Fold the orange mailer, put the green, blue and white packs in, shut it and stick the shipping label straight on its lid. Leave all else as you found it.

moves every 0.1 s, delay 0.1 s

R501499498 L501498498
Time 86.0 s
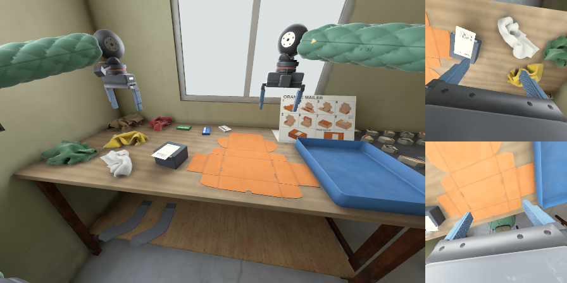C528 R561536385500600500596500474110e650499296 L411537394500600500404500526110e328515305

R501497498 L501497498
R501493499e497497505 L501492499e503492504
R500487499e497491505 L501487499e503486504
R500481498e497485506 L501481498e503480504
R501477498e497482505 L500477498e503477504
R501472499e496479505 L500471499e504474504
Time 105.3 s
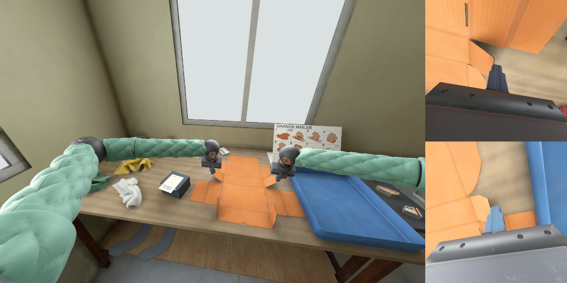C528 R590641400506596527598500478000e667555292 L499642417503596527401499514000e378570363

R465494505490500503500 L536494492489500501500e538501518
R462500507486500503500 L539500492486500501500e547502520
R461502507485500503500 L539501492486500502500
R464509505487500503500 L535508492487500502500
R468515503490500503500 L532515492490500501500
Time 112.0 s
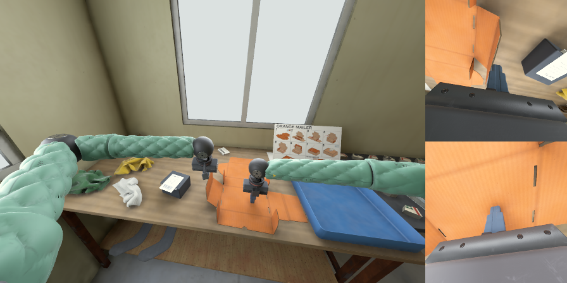C528 R550652373500600500598500482000e653561310 L491622385504596527401500515000e366563357

L542497491
L542504491e545505522
L537507492
L517496497
L494483502
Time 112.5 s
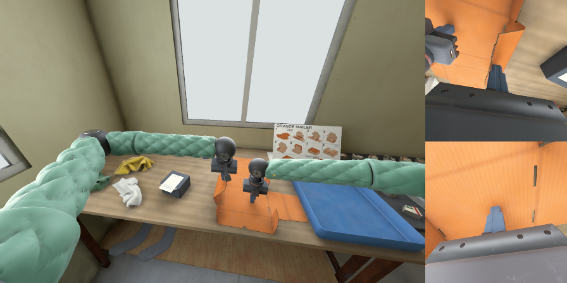C528 R549652373500600500598500482000e652561310 L514620380504596527401500515000e386564368

L478477506
L474478506
L472482505
R501500499 L477486504e480493489
R505481500500499500500 L502497499497501501500e507498503
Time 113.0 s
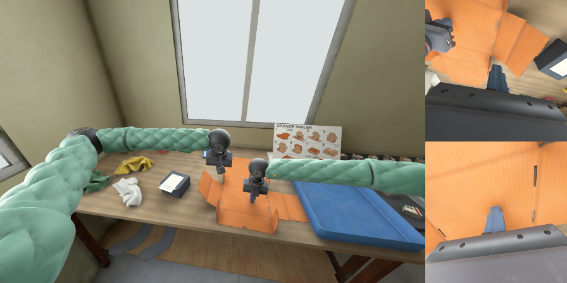C528 R549652373500600500598500482000e653561310 L506612383505596527401501515000e378560364

R512460501500498500500 L530508494494501501500e535504517
R523450499500497500500 L545521490492501502500
R533452497e519475479 L543524491492501502500
R540460493500498500500e523479473 L533534492492501501500
R546470490500498500500e528487466 L523542494493501501500
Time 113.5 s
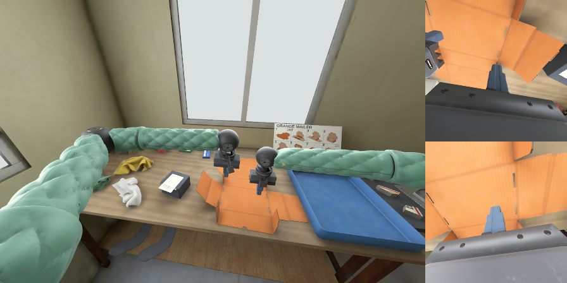C528 R557636372500600500599500485000e659551302 L517617381503598517401500516000e390562369

R550479489500497500500e528494464 L517545497493501501500
R553486489e527497462 L516547497493501501500
R554497489500498500500e525504462 L514547498493501501500
R554506488500498500500e522508464 L513545498493501501500
R553511487500497500500 L508532499
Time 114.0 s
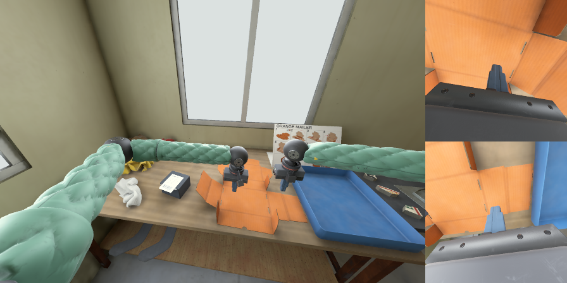C528 R580626368500600501599501488000e674546282 L526639379501600505402500518000e401576372

R547513488 L502519498498500500500
R529509492500499499500 L498511499
R511502497 L498509499
L496506500
L492504501
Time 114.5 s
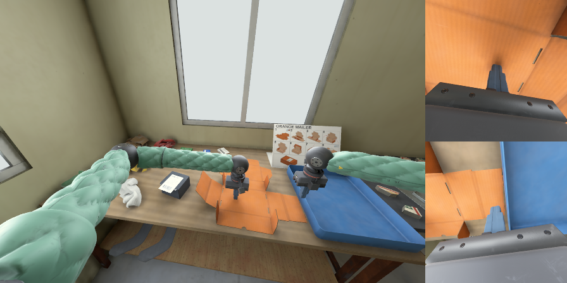C528 R602632364499600500600501492000e681550268 L529653379500600499402500518000e403582372

L485504503
L478504504
L474504504
R498498499 L474504503
L482505502
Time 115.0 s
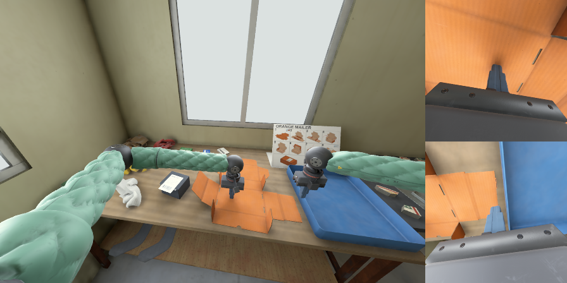C528 R602632364500600500600500492000e681550269 L522653381501600500402501519000e397582370

L492505500
hold
hold
hold
hold
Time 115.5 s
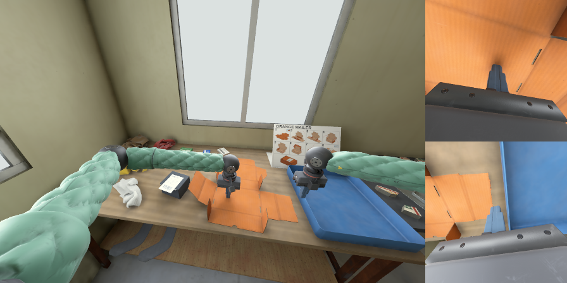C528 R602632364500600500600500492000e681550269 L519653382501600500402501519000e394582369

R497497500
hold
hold
hold
R499513496500501500500 L498505499
R499528493500502500500 L499505499
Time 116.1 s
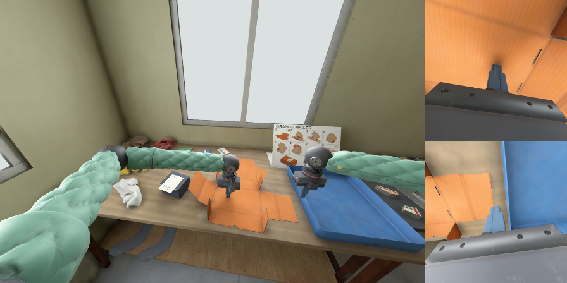C528 R602632364500600500600500492000e681550269 L519653382501600500402501519000e394582369

R499538494e498516506 L501505499
R499538497e495516510 L502505498
R499530499e496513509
R499520500e496512508
R499512500e496507508
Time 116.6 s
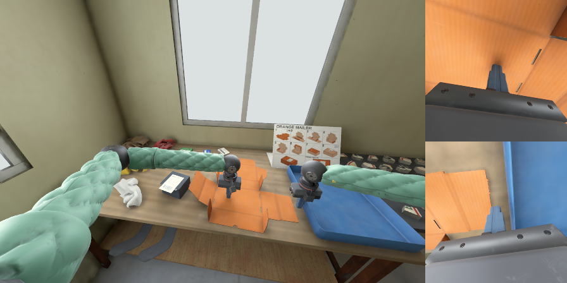C528 R602649362500600500599500490000e681557270 L520653382500600500402500519000e395582370

R499511499
R498507499
R496501500
R494499501
R494499501501500500500
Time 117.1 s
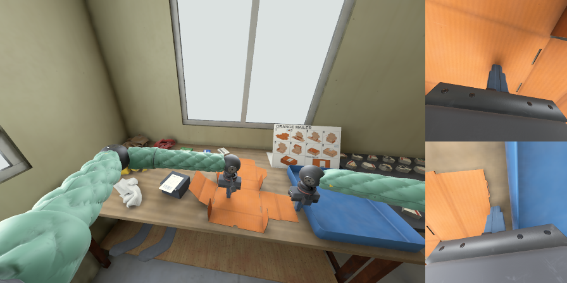C528 R602654362500600500599500490000e680558272 L520653382500600500402500518000e395582370

R494495501508500499500
R495490501515500499500
R495487500520500499500
R494486500519500499500 L501505498
R493487499513507499500
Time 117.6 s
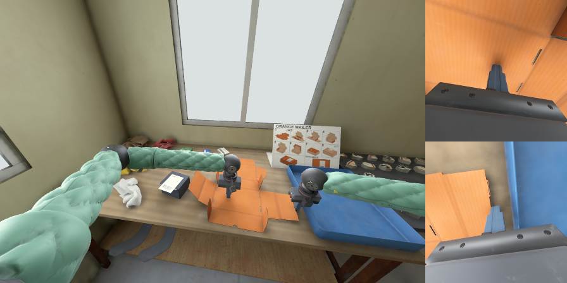C528 R601651363503599517599499489000e682559266 L520653382500600500402500518000e395582370

R492485499505513500500
R489476500501511501500
R485464502e496486511
R479459503e494482514
R475460504
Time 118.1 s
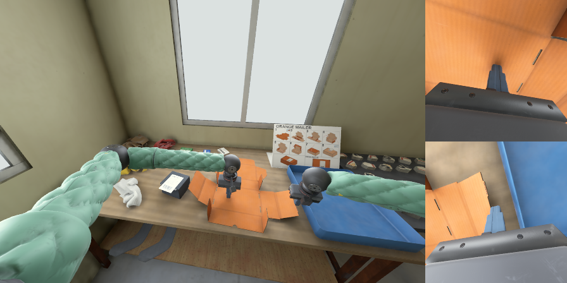C528 R598643363507596527597500476000e683556265 L520653382500600500402500518000e395582370

R470465505
R467467507
R463472507
R461476508
R458482508e477490538
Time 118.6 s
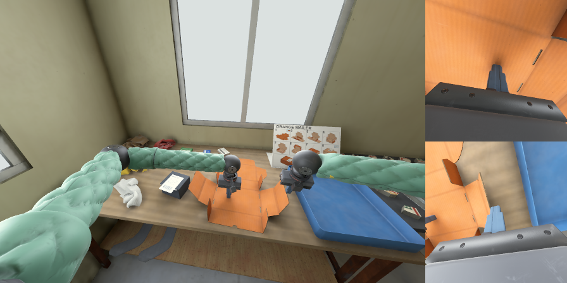C528 R583625366507596527597500476000e678549275 L520653382500600500402500518000e396582370

R457488509 Le504503501
R455494509
R456500509
R457508508
R462509507
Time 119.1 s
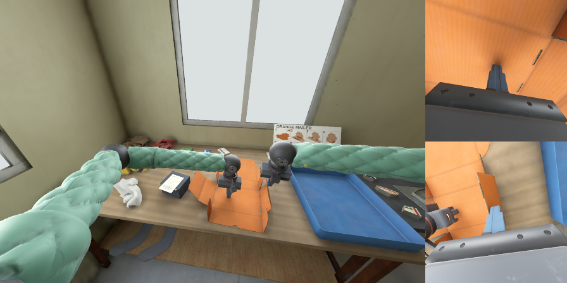C528 R565619370507596527597500476000e666545294 L520653382500600500402500518000e396581370

R485498503
R509483499
R525475496
R529476495
R531480494
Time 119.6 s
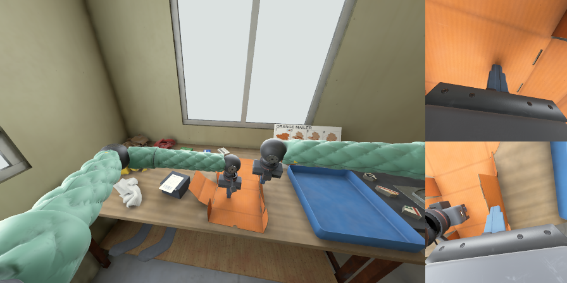C528 R558616372507596527597500476000e664544297 L520653381500600500402500518000e396581370

R529484491 L500503499500502500500
R515492483498500500500e511498484 L500491499501513499500
R500498476497499501500e505498492 L499477499502527499500
R490502471496499501500 L498467500503538498500
R489503470496500501500 L498468500503542497500
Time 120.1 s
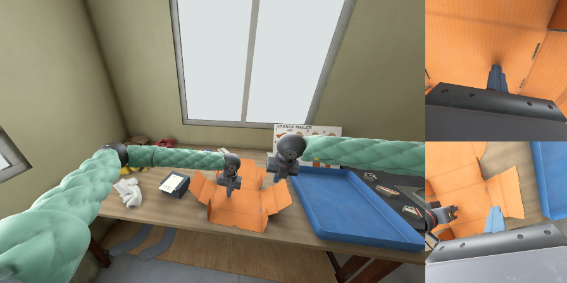C528 R568610367506596526597500476000e671541286 L520651381501600500405501530000e395578370

R489503470496500500500 L499469500502545497500e493484500
R490503470496499500500 L501470500501546497500e497483501
R490503470496499501500 L504471502501546497500e500484502
R490504470496500501500 L508474503501546496500e502489502
R490504471496500501500 L514479504500545496500e512493505
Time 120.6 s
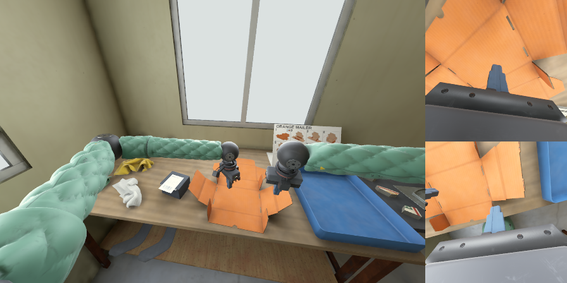C528 R563613350504598519597500477000e672542284 L521634382508600501460502592000e391569370

R490504471496499501500 L520485505500545496500
R490507472496499501500 L525495504499545497500
R490508474496500501500 L526502504499545497500
R490513476496500501500 L526508504498546497500
R490518478496500501500e497511506 L525510504497546497500e536510509
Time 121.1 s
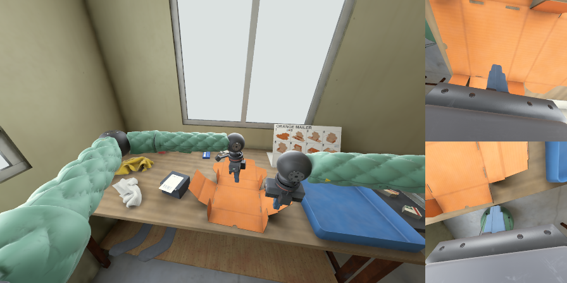C528 R558616336502599512598500478000e672544284 L531628384511599492539503592000e400567373

R490522482496499501500e496513508 L526511503497547497500e539510509
R491524487496499501500e495515509 L524511503497545498500e541509508
R491527490496499501500 L525512502497546498500e544511507
R492527493496500501500 L524511503497546499500e546510506
R493527494496500501500 L524512503497546500500e549508505
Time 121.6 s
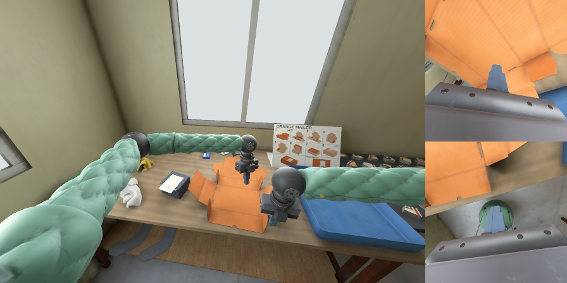C528 R554626328501600506598500479000e670550288 L543634386504598480590505542000e418571377

R493526494497499501500 L523510503497543500500e549505504
R495516496498499500500 L515505501498528500500
R497505498 L504501500500511500500
hold
hold
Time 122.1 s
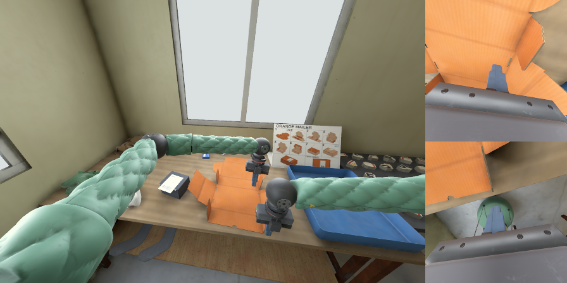C528 R550638326500600500598500480000e667557291 L553639388490597477597505478000e434572378

hold
hold
R501499500
L499500500
L498499499
